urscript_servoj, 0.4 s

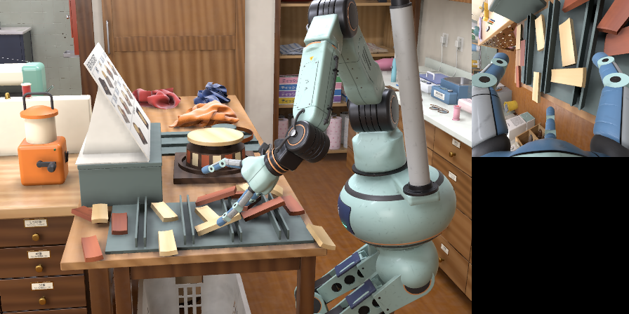R joints -61 31 104 -71 67 -44, 389 347 101, 69 -36 -63, -55 31 -78, 141, tips 0 -78 147, 68 39 147, -68 40 147. Torso joints 180. Base. Camera 413 1728 633, -3 -95 -30, -100 3 0
servoj([-1.0643, 0.5462, 1.8068, -1.2455, 1.1614, -0.7613])
rq_move(2)
set_thumb([0.000, -0.078, 0.147])
set_index([0.068, 0.039, 0.147])
set_middle([-0.068, 0.040, 0.147])
set_torso([0.180])
set_base([0.000, 0.000, 0.0000])

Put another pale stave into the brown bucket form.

servoj([-0.9609, 0.7571, 1.2585, -0.7726, 1.4571, -0.8136])
rq_move(0)
set_thumb([0.000, -0.079, 0.147])
set_index([0.069, 0.040, 0.147])
set_middle([-0.069, 0.040, 0.146])
set_base([0.000, 0.000, -0.0001])
